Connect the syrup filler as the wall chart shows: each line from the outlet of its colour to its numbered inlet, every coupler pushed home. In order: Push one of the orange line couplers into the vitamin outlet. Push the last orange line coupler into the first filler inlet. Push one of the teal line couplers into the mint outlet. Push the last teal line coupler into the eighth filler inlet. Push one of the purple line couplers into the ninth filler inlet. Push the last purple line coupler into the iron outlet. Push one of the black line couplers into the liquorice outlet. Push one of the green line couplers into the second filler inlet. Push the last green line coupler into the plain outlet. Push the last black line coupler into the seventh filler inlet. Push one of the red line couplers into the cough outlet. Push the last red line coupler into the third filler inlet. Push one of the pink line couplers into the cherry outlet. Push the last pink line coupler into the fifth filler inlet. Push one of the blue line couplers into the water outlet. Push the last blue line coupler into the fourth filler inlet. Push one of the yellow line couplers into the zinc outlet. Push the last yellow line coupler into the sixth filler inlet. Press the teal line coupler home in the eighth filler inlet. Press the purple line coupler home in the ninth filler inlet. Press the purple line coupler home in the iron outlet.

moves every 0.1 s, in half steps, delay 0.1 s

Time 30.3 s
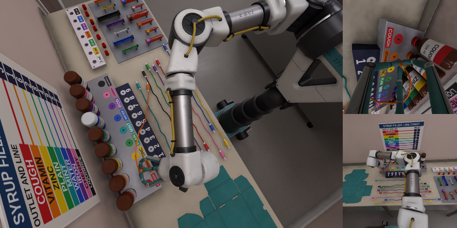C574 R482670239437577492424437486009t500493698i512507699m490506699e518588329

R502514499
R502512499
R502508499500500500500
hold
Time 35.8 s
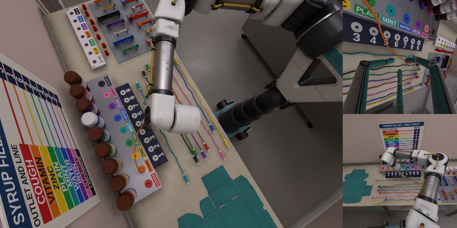C574 R488667311471585545512457589035t500476700i521512699m479512700e513584365

R469570607507608539500
R477574583508594536500
R483568552510576531500
R490554528509556525500
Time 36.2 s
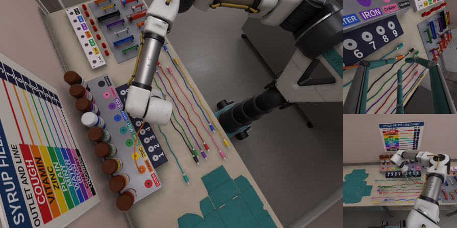C574 R485676327485579559562461569035t500476700i521512699m479512700e513585365

R499536510507536517500
hold
R503506501
hold
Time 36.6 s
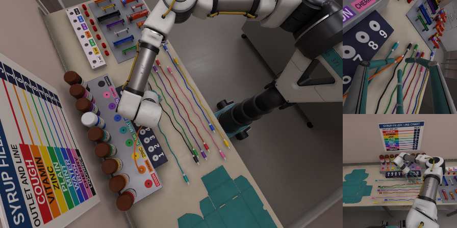C574 R484683331492576565581466549035t500476700i521512699m479512700e513590362

R502500499501500502500
hold
hold
hold
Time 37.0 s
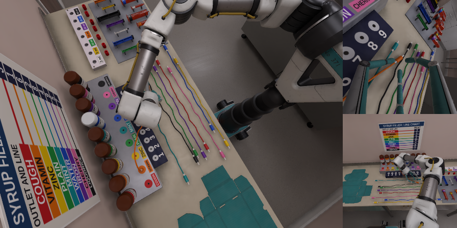C574 R483684331492575565581467548035t500476700i521512699m479512700e513591362

R501498506499500503500t500503500i498499500m503499500
R500500513501500506500t500503499m504498499
R499506523501500511500t500507498i491495498m509495497
R498514530502500512500t500501500i500500501m501500500
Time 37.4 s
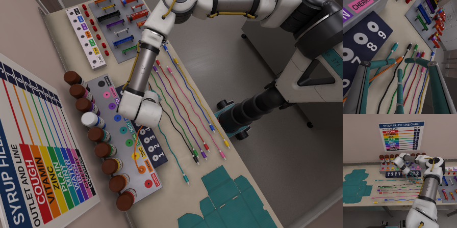C574 R483684333490575565582469548027t500480699i518510699m484509698e513591363

R496522531502500512500t500504500i495497499m505497499
R496528527501500511500t500498501i502501501m497502502
R500530516m497501501
R500528509m496502501
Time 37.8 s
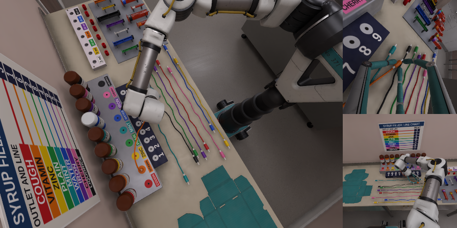C574 R482688338486574566584473548025t500480699i516509699m484510699e513592365

R502524504
R503518501
hold
hold
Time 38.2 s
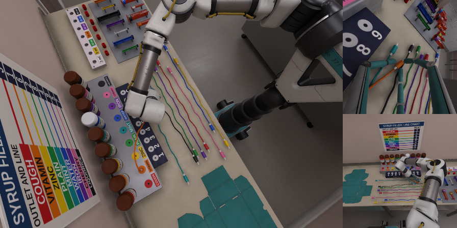C574 R482691338486574566584474548025t500480699i517510699m487511698e513594365

Rm494499502
Rt500502500i498499500m496497502
Rt500504500i496498500m499496502
Rt500504500
Rt500504500i496498500m499496502
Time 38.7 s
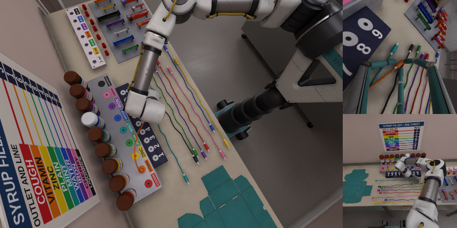C574 R482692338486574566584474548020t500483699i514508699m490510698e513594365

Rt500504500i496498500m500496501
R501502502t500504500i496498500m500496501
Rt500499500i496497500m495498501
Rt500501500i500499500m496497501
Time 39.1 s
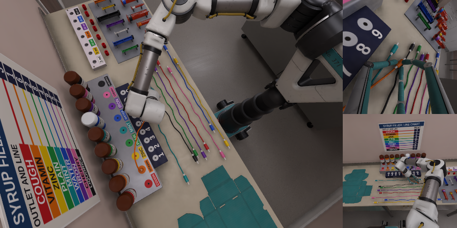C574 R482692338486574566584474548013t500486700i511507700m492510698e513594365

Rt500506498i493496497m503493498
Rt500509497i491495496m506492497
Rt500509497i490494496m507491497
R502496499t500509497i489493496m508491497
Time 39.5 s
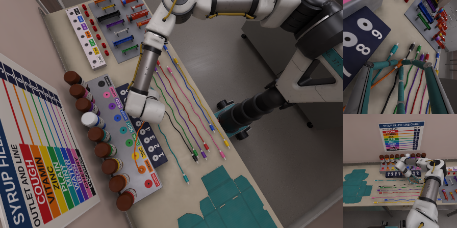C574 R482692338486574566584474548012t500487699i510506699m492509698e513594365

R503492496t500510497i488492495m509490496
R502482495t500511497i487492495m510489496
R505472493t500512496i487492495m512489495
R506460490t500512495i488493495m512488494
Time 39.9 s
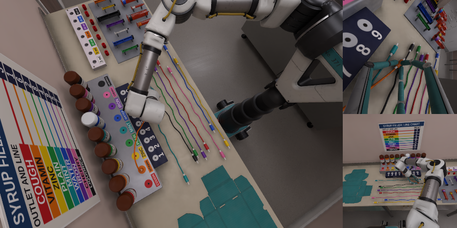C574 R482691338486574566584474548007t500488699i506503697m493509698e513594365

R505454488t500513495i489494495m513488493
R505454488t500508498i493497498m509492496
R504462491t500509497i491496497m511491495
R503474494t500499502i502502504m499498502
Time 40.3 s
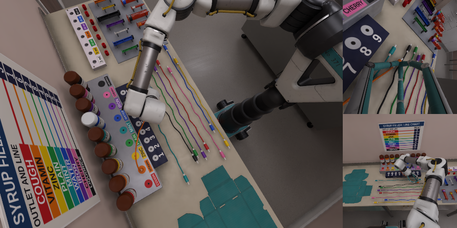C574 R482684336485574566584474548000t500492698i502500696m495505697e513590365

Rt500500502
R504492498t500501501i500501502m501497501
Rt500505500i498500500m504497500
Rt500505500i498499500m505497500
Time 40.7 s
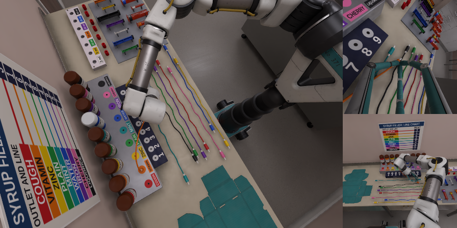C574 R482682336486574566584474548001t500491700i504502700m493504700e513589365

Rt500505500
Rt500505498i493496497m507496497
Rt500506497i492495496m508495496
R503498496t500504498i494496497m506496497
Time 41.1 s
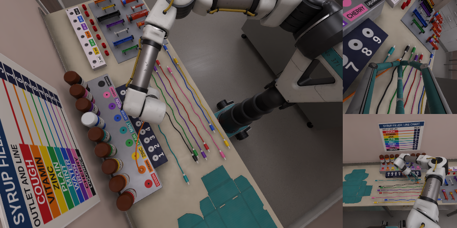C574 R482682336486574566584474548000t500494700i504503700m495503701e513589365

R505498493t500495499i503502499m498502498
R506500486t500486500i513507500m488507499
R508502477t500484500i516509500m485509500
R508504473
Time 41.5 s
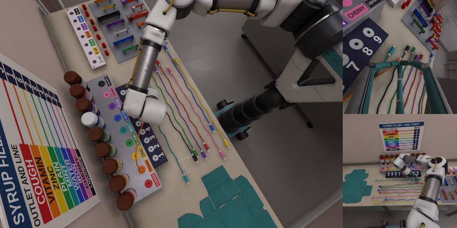C574 R482682335486574566584474548008t500488699i508505699m492505699e513589365

R509504470m495503500
R507502476
R506500481
hold
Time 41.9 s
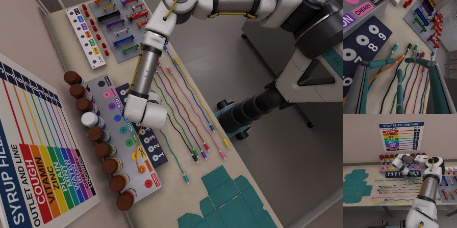C574 R483683330486574566584474548034t500477699i520512700m480512699e513590360

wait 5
R503498501
hold
hold
R500498504500498500500t500505500i495498500m504498500
R498500513499496498500
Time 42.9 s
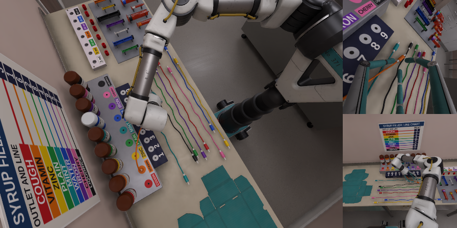C574 R483683330485574566584474548034t500477699i520512700m480512699e513591360

R495506521499492498500t500505500i496498500m504498500
R495514528497490499500t500502499i497498499m503498499
R494522526497490499500t500507498i491495497m509495497
R496526522497492499500t500501500i498499500m502499500
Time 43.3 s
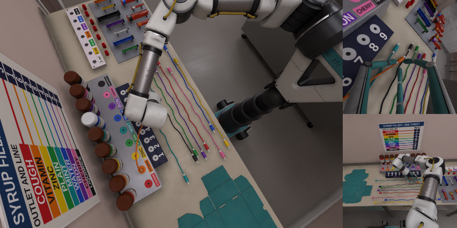C574 R482685333483574565582474551021t500483699i515509699m485509699e513591364

R499530514t500504499i495497498m505497498
R501530506t500497502i504502502m496502502
R501524502t500497501
R502518499t500494501i507503502m494504502
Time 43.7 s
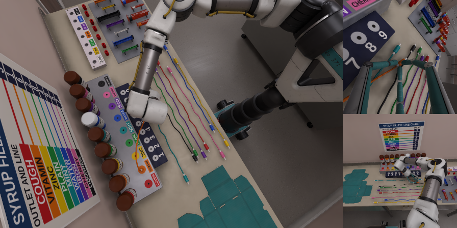C574 R481689335482575564580473554013t500486698i510506698m489506698e513592365

R504510498502500499500t500495500i506503500m495503500
R506504499504502498500t500496500m495502500
R506502503m493502501
R507502508m492502502
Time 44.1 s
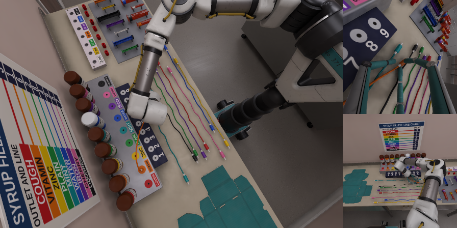C574 R481692335482575564580473553025t500480699i518510699m487509698e513594364

R507502512504502498500m492503502
R507502517t500498500m491503502
R503504519504502500500
R503504519t500498501m491503503
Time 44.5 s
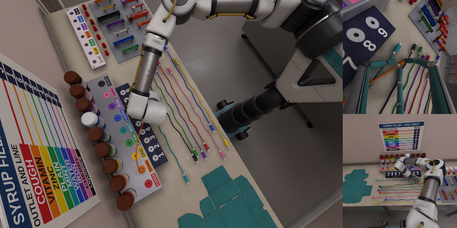C574 R482691336484574565580472552028t500479699i519511699m485509698e513594364

R501506518503502501500t500499501m491503503
R501508518502504499500t500501500i498499500m496501502
Rt500505500i496498500m501498501
Rm502498501
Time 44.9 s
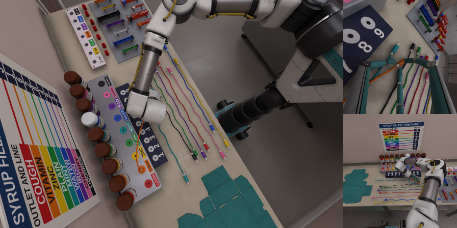C574 R482691338485573566581471551027t500479699i518510699m484511699e513594365

Rt500504500i496498500m501497501
Rt500504500i496498500m501497501
Rm501496501
Rt500503501i496498500m501496501
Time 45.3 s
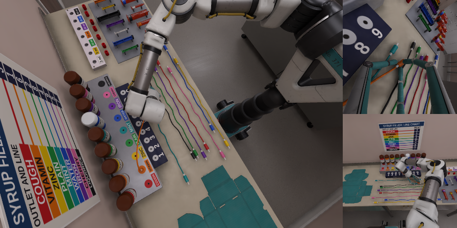C574 R482692339486573567581470550017t500486699i513508699m489509699e513594366

Rt500498501m497498501
Ri496498500
Rt500504499i495497498m504495498
Rt500508498i491495497m508492497
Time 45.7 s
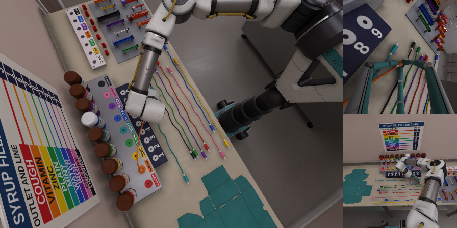C574 R482692339486573567581470550014t500487699i511507700m490509699e513594366

R503498501
R502492499
R503482496
R503472494t500508497i491494496m509492496
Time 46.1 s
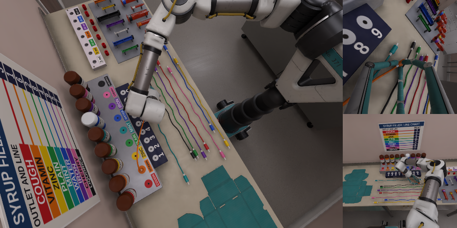C574 R482692339486573567581470550011t500488699i510506699m490508699e513594366

R506460490t500509497i491494496m510491496
R506454490m511491495
R506454490t500509497i493496498m512491495
R504462491i494497498
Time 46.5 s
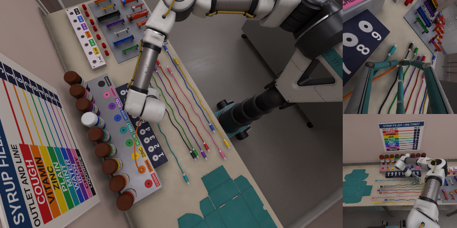C574 R482686338486573567581470550008t500489699i506504698m491508699e513591366

R505476493
R504486495
hold
Rm511490495
